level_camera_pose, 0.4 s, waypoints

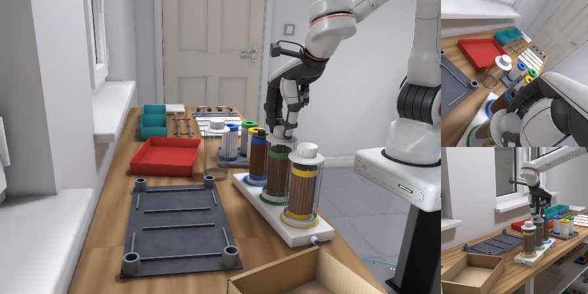R 164 256 879, 2 100 0, -30 1 95, 34, tips 22 38 176, 34 93 178, 8 93 178, -14 58 82, -30 58 74. Base. Camera 484, 1 33 94, 100 -3 0
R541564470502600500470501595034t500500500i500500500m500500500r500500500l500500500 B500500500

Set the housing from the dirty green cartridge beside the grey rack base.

R541564470501600501411501546019t503534489i497482494m499484494r500502497l500501498 B501499500
